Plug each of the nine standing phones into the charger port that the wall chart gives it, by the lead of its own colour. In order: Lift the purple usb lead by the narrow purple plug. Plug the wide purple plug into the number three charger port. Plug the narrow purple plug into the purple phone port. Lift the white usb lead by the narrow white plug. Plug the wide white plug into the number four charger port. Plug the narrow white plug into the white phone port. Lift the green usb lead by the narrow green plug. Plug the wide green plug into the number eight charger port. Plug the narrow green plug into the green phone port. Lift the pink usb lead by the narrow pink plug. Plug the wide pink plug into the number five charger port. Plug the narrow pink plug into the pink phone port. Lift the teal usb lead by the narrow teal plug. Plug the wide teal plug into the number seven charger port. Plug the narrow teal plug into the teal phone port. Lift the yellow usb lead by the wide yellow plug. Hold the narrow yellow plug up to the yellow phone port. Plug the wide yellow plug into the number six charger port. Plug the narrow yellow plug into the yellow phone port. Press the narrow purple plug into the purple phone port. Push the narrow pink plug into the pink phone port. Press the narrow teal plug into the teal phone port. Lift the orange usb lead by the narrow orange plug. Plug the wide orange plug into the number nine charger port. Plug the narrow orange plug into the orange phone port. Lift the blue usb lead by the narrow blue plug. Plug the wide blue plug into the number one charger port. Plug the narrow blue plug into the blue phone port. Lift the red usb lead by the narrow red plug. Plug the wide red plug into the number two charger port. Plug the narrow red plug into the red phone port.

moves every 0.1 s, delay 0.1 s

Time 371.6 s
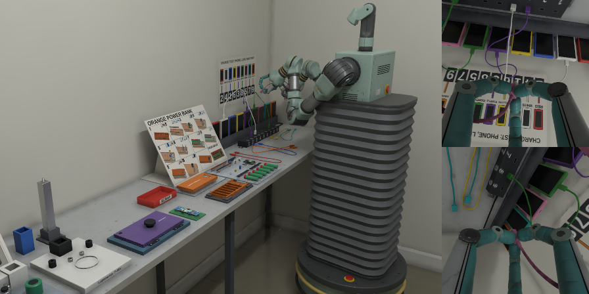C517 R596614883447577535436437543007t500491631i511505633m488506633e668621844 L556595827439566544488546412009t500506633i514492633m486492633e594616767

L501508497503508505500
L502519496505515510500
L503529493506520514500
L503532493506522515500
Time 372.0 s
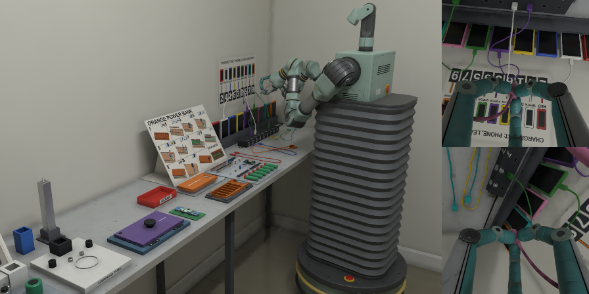C517 R596614884447577535436437543007t500491631i511505633m488506633e668621844 L556598827439560552476548416009t500506633i514493633m486492633e581621754

L504532493506522516500
L504530494506521516500
L504520496504515511500
L503510497502508506500
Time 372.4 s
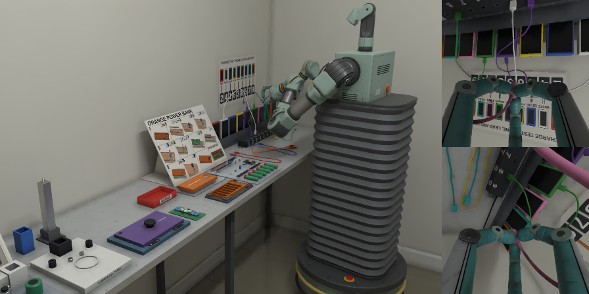C517 R595614883447577535436437543007t500491631i511505633m488506633e668621844 L557609826444545570447546428009t500506633i514493633m486492633e563620731

L502501499501503502500
hold
hold
Le494495498
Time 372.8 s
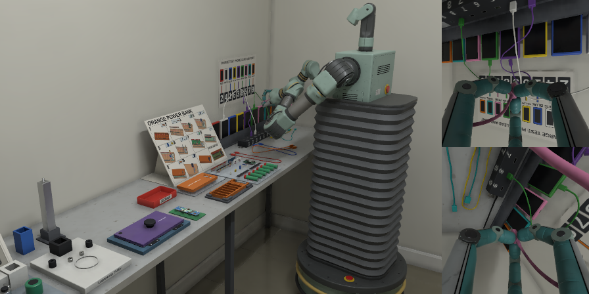C517 R596614883447577535436437543007t500491631i511505633m488506633e668621844 L558611826446542573443545431009t500506633i514493633m486492633e562620729

Le486486498
Le476475498
Le471468499
Le471465501
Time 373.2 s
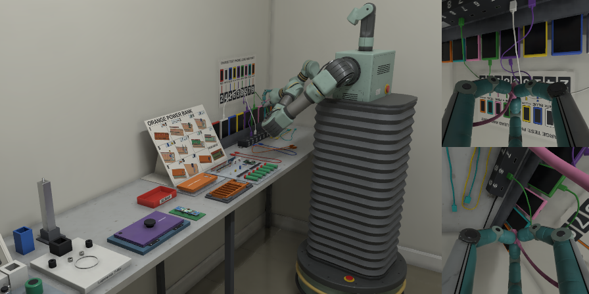C517 R596613883447577535436436543007t500491631i511505633m488506633e668621844 L558611826446542573443545432009t500506633i514493633m486492633e555614729

Le472463502
Le474462503
Le479467503
hold
